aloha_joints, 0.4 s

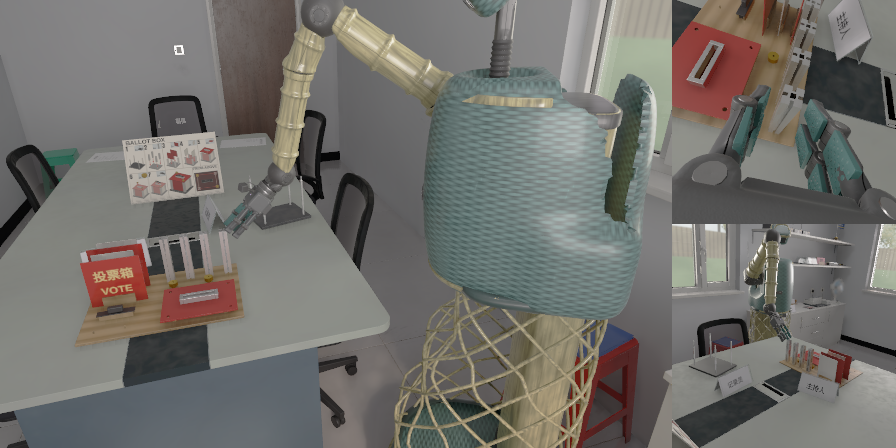R joints 130 -8 -1 114 -40 36 -160, 797 -98 166, 62 37 -69, 51 -86 0, 40. Torso joints 680. Base. Camera 115 1123 780, 25 -88 -41, -97 -26 -3
[2.262, -0.135, -0.018, 1.995, -0.691, 0.635, -2.795, 0.36, 0.680, 0.000, 0.000, 0.000]

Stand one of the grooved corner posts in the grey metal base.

[2.223, -0.147, -0.020, 1.948, -0.671, 0.639, -2.790, 0.36, 0.680, 0.000, 0.000, 0.000]
